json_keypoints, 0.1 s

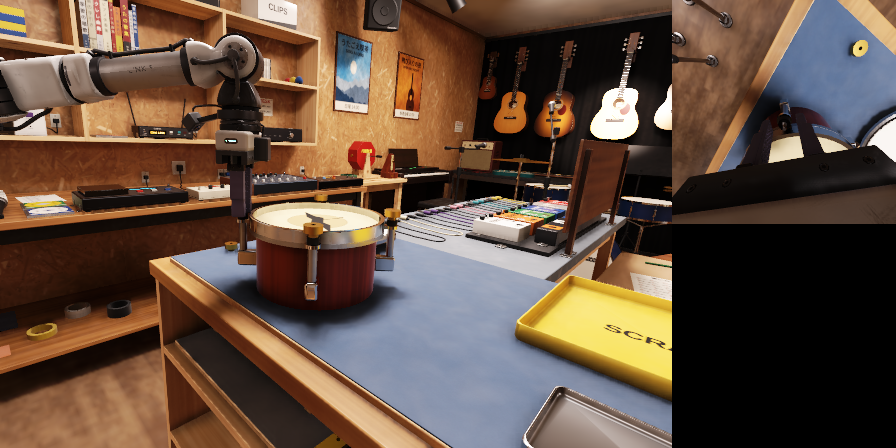R 708 92 142, 0 0 -100, 70 71 -1, 34. Base. Camera 402 -427 263, 69 68 -24, 71 -70 5
{"arm": {"points": [708.5, 92.7, 261.8, 689.2, 73.2, 141.9, 726.8, 111.2, 141.6]}, "base": [0.0, 0.0, 0.000]}

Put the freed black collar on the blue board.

{"arm": {"points": [708.5, 92.9, 255.4, 701.2, 85.3, 135.5, 715.2, 99.5, 135.4]}, "base": [0.1, 0.0, 0.000]}
